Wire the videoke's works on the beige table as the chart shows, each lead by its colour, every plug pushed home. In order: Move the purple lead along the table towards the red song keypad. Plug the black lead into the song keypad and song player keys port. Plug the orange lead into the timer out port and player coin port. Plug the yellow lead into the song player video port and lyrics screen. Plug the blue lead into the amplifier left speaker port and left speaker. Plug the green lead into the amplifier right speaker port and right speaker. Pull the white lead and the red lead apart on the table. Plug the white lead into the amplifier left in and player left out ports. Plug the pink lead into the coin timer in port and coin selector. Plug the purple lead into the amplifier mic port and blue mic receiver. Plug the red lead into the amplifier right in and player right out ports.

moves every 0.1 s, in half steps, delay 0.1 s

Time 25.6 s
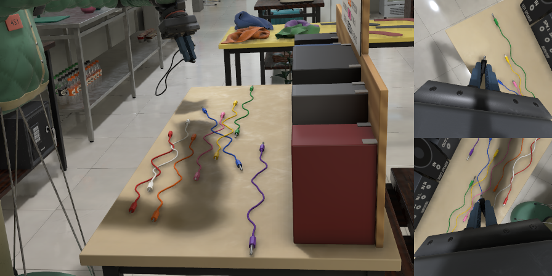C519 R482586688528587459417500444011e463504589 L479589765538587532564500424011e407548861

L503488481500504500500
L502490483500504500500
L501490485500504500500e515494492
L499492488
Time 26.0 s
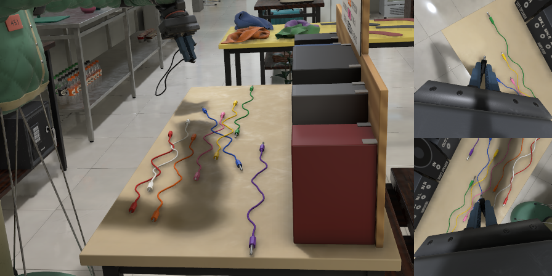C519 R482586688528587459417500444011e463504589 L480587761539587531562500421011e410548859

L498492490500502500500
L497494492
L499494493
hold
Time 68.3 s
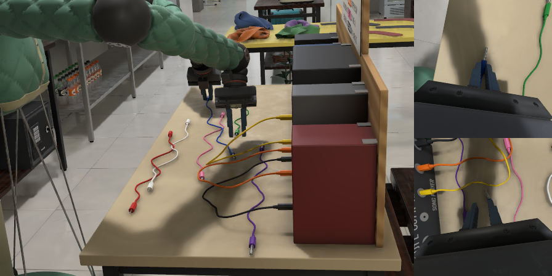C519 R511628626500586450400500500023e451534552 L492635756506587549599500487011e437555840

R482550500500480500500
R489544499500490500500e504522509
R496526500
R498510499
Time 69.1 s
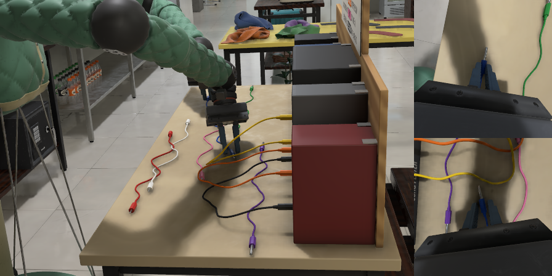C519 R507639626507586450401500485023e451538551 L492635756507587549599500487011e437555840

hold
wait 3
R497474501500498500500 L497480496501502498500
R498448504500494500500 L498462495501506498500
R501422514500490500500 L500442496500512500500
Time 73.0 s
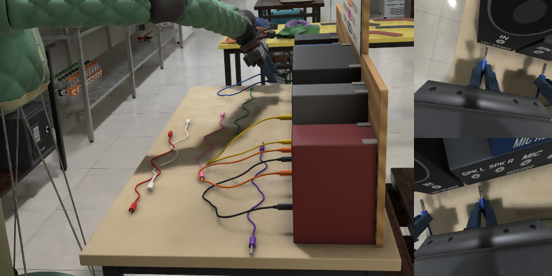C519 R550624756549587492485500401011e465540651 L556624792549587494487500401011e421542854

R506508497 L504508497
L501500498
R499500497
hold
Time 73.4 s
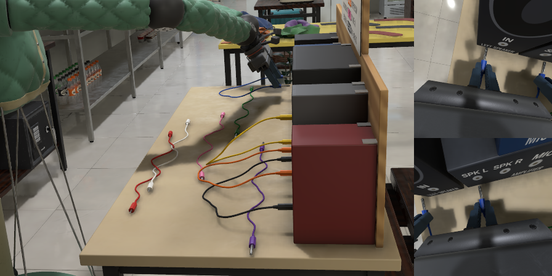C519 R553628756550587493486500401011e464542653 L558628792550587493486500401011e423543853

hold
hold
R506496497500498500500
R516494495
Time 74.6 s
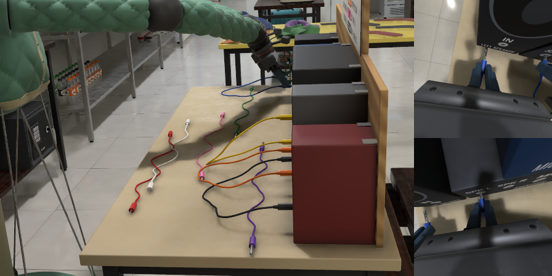C519 R561628755549587494487500401011e462545658 L558628792550587493486500401011e423543853

R516496495e481546535
R518496496e481556535
R517496498500498496500e478564533
R516498495e479568532
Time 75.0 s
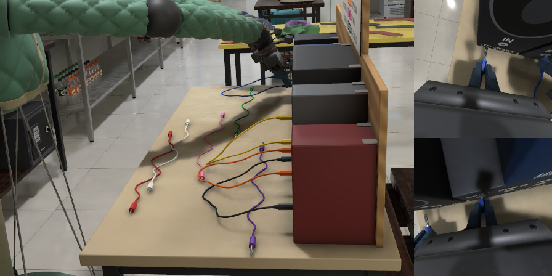C519 R563628755548588493486499401011e461550659 L558628792550587493486500401011e423543852

R513498493e480552533
Re484528535
hold
hold
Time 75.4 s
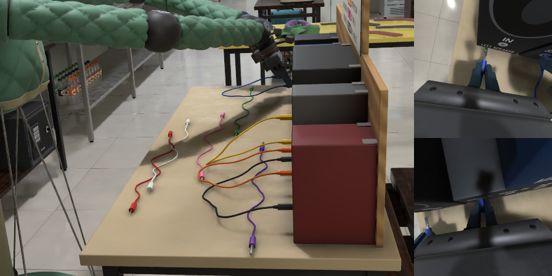C519 R564628754549587493487500401011e460558658 L558628792550587493486500401011e423543852

R502498496
R496498498501500498512
R495498497
hold
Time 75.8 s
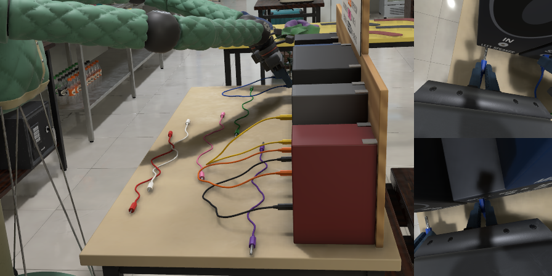C519 R564628754549587493487500401011e460558658 L558628792550587493486500401011e423543852

hold
R494490499
R485474499
R478460499500502500500
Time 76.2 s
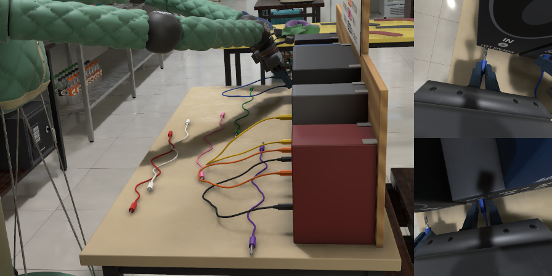C519 R564628754549587494487500401023e461558657 L558628792550587493486500401011e423543853

R473458495 L497496494
R467462489 L496496486
R453460473 L494496472500502500500
R441456462 L492494460
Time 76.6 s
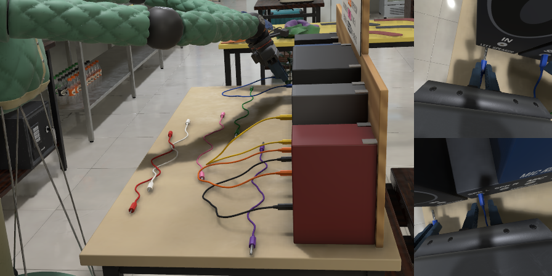C519 R559621754549587493486500401023e463554651 L558628791550587493486500401011e423543852

R444458461 L493494458
R457468470500500500500 L496494469
R473482483 L505496482
L513498493
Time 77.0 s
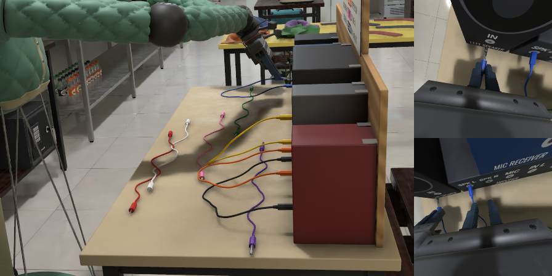C519 R549613747550586493486500401023e466550637 L557627784550587493486500401011e425544851

L518498496
L520496497
L521494495
L522494493
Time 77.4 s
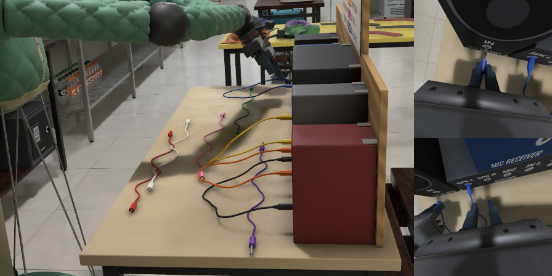C519 R548613747550587493486500401023e467550636 L561628783549587493486500401011e429544849

L523496494
L517496493e526504480
L516496495
L514496496
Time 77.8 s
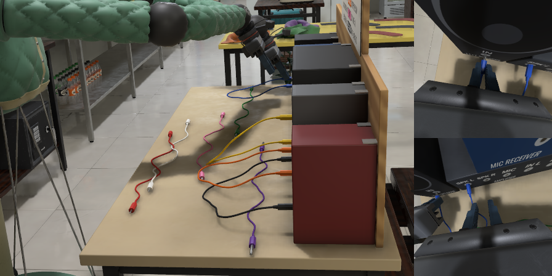C519 R548613747550587493486500401023e467550636 L565628783549587493486500401011e431545847

L515498497
L516498495
L514498496
L514496496
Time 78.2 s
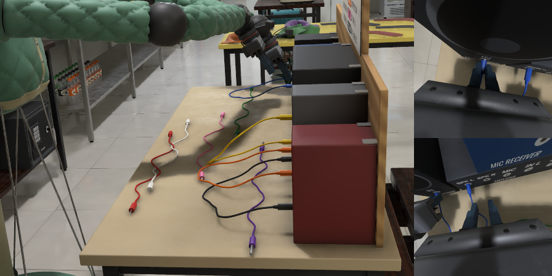C519 R548613747549587493486500401023e467550636 L568628782549587493486500401011e434545845

hold
hold
hold
hold
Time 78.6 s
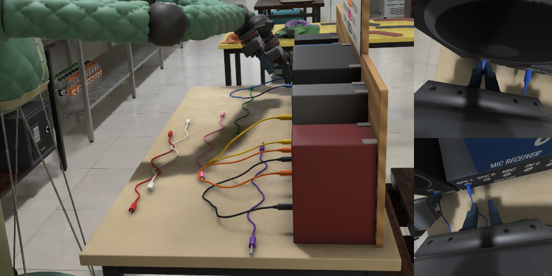C519 R548613747550587493486500401023e467550636 L568628782548587493486500401011e434545845

hold
L502498496
L496498498499502497512
hold
hold
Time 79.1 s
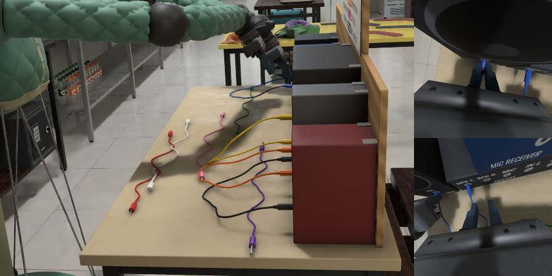C519 R548613746549587493486500401023e467550636 L568628782549587492485500401023e434545845

hold
R495494497 L491490500
R492494489500506500500 L484474501501498498500
R489496478500512500500 L474458502
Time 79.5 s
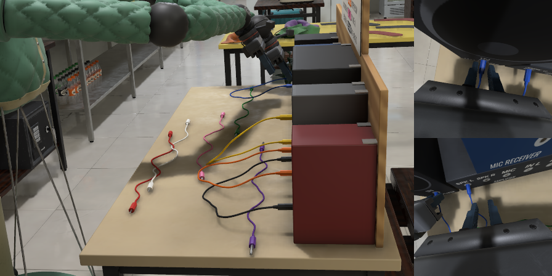C519 R548613746549587492485500401023e467550635 L567626782549587493485500401023e432544846

R482500466500520500500 L463454505500490500500
R477502454500526500500e498520495 L453460507500480500500
R476506447500530500500e498524490 L449474511500470500500e483492511
R474506446500530500500 L449488511500464500500
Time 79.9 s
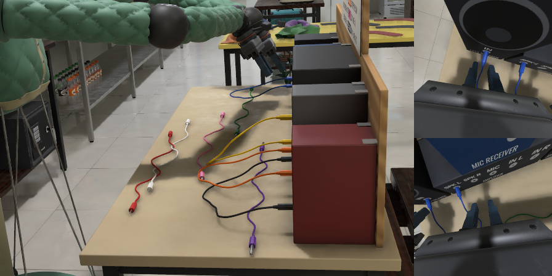C519 R544614739548587485471500404023e467551632 L560619784550586497495500400023e427542850

R474508443500532500500 L452496513500460500500
R472508442500534500500 L454498510500462500500
R472508438500536500500 L462496512500462500500
R472504438500536500500 L469496511500462500500
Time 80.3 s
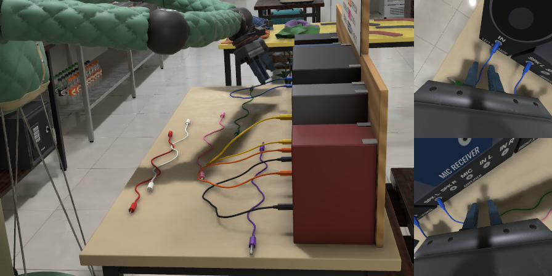C519 R539616726543586474447500415023e467554623 L550619787549586512525500403023e423541853

R471502435499538502500e496522482 L475496509502460501500
R471502435499538502500e494528481 L480496508502462501500
R468502431500540500500 L482496509500462500500
R469502430500540500500e500502475 L484496509500460500500
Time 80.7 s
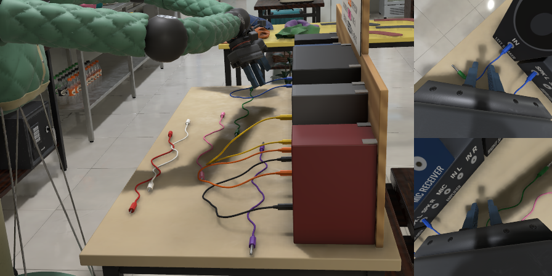C519 R534617714535587465429500430023e467556618 L546619789544586524547500412023e424542852

R466502432500538500500e503474477 L482496509500460500500e529504484
R468500431497538501500e507454479 L485496508502462501500
R468500433499540502500e506452480 L485498508500462500500
R469502434500540500500e506446480 L483498507500462500500
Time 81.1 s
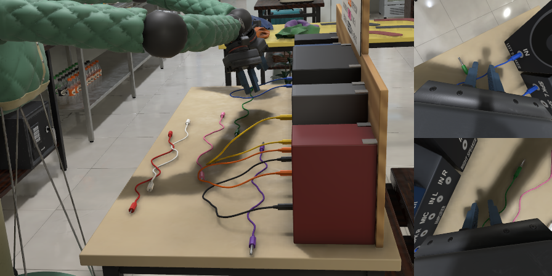C519 R527618701524586456413500452023e467552609 L543619791536586535570500428023e427542850

R469502434500540500500e504444480 L480500508500462500500
R468506431500540500500e504448484 L477502508502462501500
R468508433501540503500e500450479 L477506508502462501500
R468510433502538501500e498472474 L475508509500460500500
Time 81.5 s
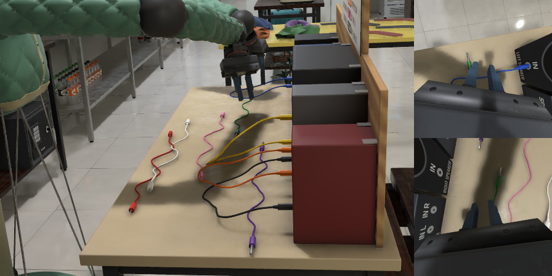C519 R521620687512586451402500478023e468540602 L540620793525586543586500450023e430543848

R468514431500540500500e494502465 L472512510500460500500
R468518436499538502500e495508470 L473516508500464500500
R475512444499532502500e498488483 L478510507500470500500
R479512457500524500500e497494485 L479512505500476500500
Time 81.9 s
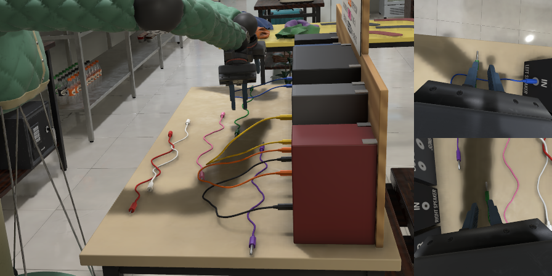C519 R515624674497586450400500505023e466535593 L535623795513587548597500475023e432544846

R486502475500516500500e497504492 L486500504500484500500
R490504485502510501500e501516503 L488502501502490501500
R495502493
L499496497500500500500
